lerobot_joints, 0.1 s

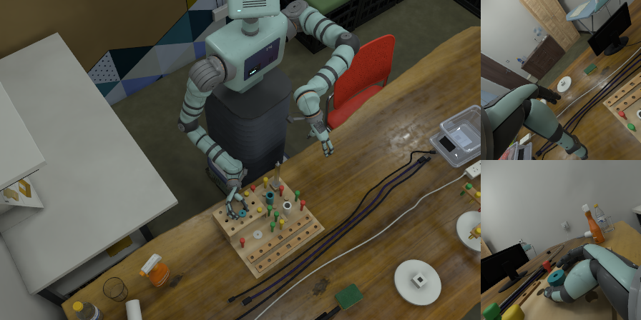R joints -11 18 -9 96 88 54 -18, 424 -405 94, 97 -4 -22, -1 -99 15, 41, tips 13 14 104, 18 66 105, 3 70 105. L joints 110 21 -79 80 101 -99 115, 509 -101 399, 0 0 -100, -100 0 0, 81, tips 13 10 103, 18 -89 104, 3 -89 105. Torso joints 306. Base. Camera 1013 -851 1809, -40 30 -87, 65 76 -3
{"right_j1.pos": -11.4, "right_j2.pos": 18.4, "right_j3.pos": -9.2, "right_j4.pos": 96.4, "right_j5.pos": 87.6, "right_j6.pos": 54.1, "right_j7.pos": -18.3, "right_grip.pos": 51, "right_thumb_x.pos": 12.8, "right_thumb_y.pos": 14.3, "right_thumb_z.pos": 104.4, "right_index_x.pos": 18.1, "right_index_y.pos": 65.6, "right_index_z.pos": 105.2, "right_middle_x.pos": 3.3, "right_middle_y.pos": 70.5, "right_middle_z.pos": 105.0, "left_j1.pos": 110.1, "left_j2.pos": 20.7, "left_j3.pos": -79.3, "left_j4.pos": 79.9, "left_j5.pos": 100.6, "left_j6.pos": -98.9, "left_j7.pos": 115.0, "left_grip.pos": 100, "left_thumb_x.pos": 12.7, "left_thumb_y.pos": 10.3, "left_thumb_z.pos": 103.3, "left_index_x.pos": 17.8, "left_index_y.pos": -89.0, "left_index_z.pos": 104.3, "left_middle_x.pos": 3.4, "left_middle_y.pos": -89.5, "left_middle_z.pos": 105.3, "t1.pos": 306.5, "forward.pos": 0.0, "left.pos": 0.0, "turn_left.pos": 0.0}

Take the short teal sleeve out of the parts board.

{"right_j1.pos": -11.4, "right_j2.pos": 18.4, "right_j3.pos": -9.2, "right_j4.pos": 96.5, "right_j5.pos": 87.7, "right_j6.pos": 54.1, "right_j7.pos": -18.3, "right_grip.pos": 56, "right_thumb_x.pos": 12.8, "right_thumb_y.pos": 12.1, "right_thumb_z.pos": 104.3, "right_index_x.pos": 18.1, "right_index_y.pos": 67.6, "right_index_z.pos": 105.2, "right_middle_x.pos": 3.3, "right_middle_y.pos": 69.5, "right_middle_z.pos": 105.0, "left_j1.pos": 110.1, "left_j2.pos": 20.8, "left_j3.pos": -79.3, "left_j4.pos": 80.0, "left_j5.pos": 100.6, "left_j6.pos": -98.9, "left_j7.pos": 115.0, "left_grip.pos": 100, "left_thumb_x.pos": 12.7, "left_thumb_y.pos": 10.3, "left_thumb_z.pos": 103.3, "left_index_x.pos": 17.8, "left_index_y.pos": -89.0, "left_index_z.pos": 104.3, "left_middle_x.pos": 3.4, "left_middle_y.pos": -89.5, "left_middle_z.pos": 105.3, "t1.pos": 306.5, "forward.pos": 0.0, "left.pos": 0.0, "turn_left.pos": 0.0}
